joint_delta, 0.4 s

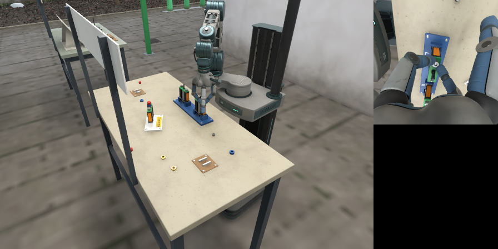R joints 68 -106 -4 124 0 60 78, 347 19 125, 0 0 -100, 76 -65 0, 9, tips 0 -14 157, 111 0 149, 0 14 157, -111 0 149. Torso joints 575. Base. Camera 1042 828 732, -48 -66 -58, -80 60 -2

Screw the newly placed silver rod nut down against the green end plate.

R507495504496500500710491t500509496i491500505m500488494r509500505
